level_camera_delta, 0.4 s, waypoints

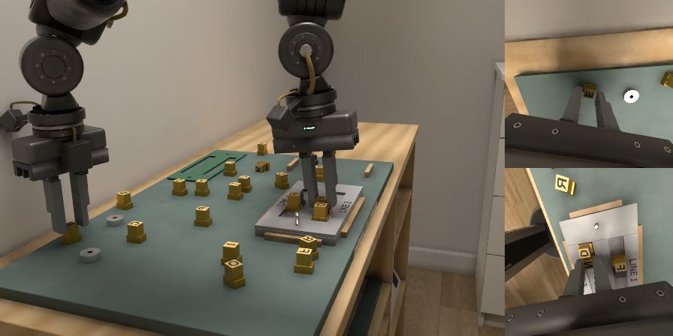R 94 249 697, 11 99 -4, -92 12 36, 15. L -254 258 655, 0 100 0, 63 1 78, 23. Base. Camera 307, -1 28 96, 100 3 0

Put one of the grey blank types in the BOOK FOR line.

R499504498503500507485 L500506500499500499500
